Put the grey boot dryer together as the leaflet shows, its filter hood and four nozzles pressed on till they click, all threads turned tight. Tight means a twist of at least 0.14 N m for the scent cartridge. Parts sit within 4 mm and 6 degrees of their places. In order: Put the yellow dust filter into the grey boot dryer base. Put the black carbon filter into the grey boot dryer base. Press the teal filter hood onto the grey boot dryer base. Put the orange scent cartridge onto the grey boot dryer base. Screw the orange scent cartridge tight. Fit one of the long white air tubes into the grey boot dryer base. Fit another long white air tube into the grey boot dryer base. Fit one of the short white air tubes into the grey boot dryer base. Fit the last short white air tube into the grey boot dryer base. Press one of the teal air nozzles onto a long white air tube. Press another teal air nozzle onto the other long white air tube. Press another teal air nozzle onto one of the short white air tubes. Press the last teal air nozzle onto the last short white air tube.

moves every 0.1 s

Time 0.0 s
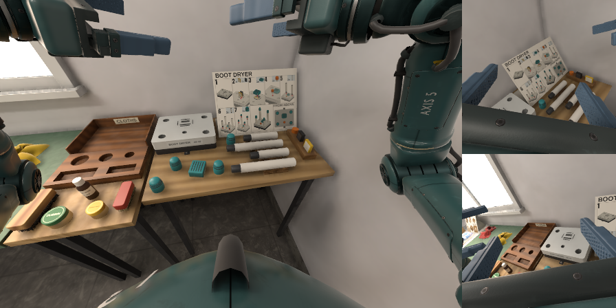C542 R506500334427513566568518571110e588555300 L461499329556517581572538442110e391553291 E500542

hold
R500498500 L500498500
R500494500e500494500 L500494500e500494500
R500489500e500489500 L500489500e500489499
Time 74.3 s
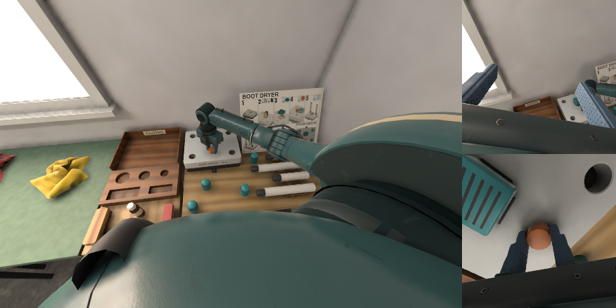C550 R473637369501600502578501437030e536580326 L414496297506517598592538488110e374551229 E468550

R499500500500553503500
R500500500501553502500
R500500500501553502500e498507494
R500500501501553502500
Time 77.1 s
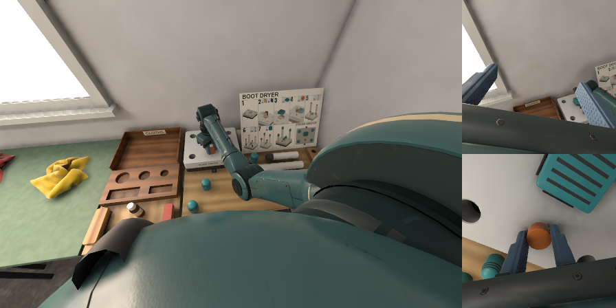C550 R472637369499600503566498575030e510592303 L414496297506517598592538488110e374551229 E468550

hold
hold
R500500500500499500512
hold
R500500500
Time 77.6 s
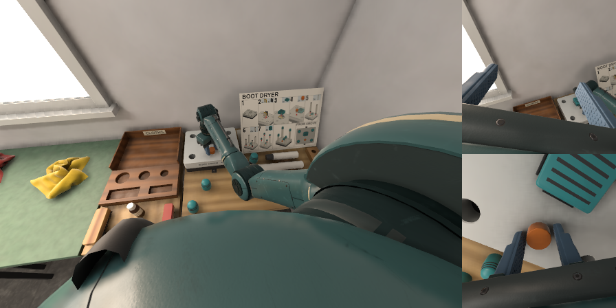C550 R472637369499600503566498575042e510592303 L414496297506517598592538488110e374551229 E468550

hold
hold
R501500500500484499500
R502501501500463499500
R501501500500452499500
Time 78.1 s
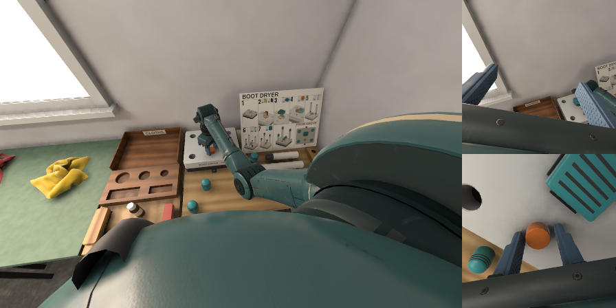C550 R473637370500600503543498590042e512592304 L414496297506517598592538488110e374551229 E468550

R500500500501449498500
R500500500501449498500
R500500500500449499500
R500500500500449499500
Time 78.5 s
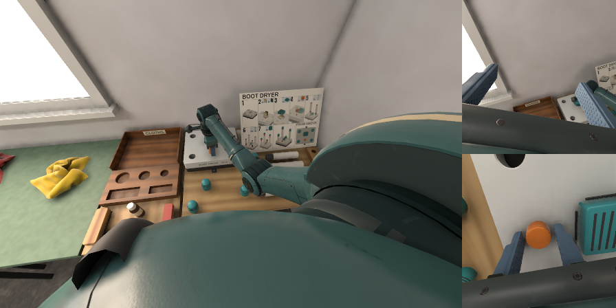C550 R473637369500600503467497594042e518592308 L414496297506517598592538488110e374551229 E468550

R499499500500449498500e515497512
R499499500500448498500
R500500501500448499500
R500500500500449499500
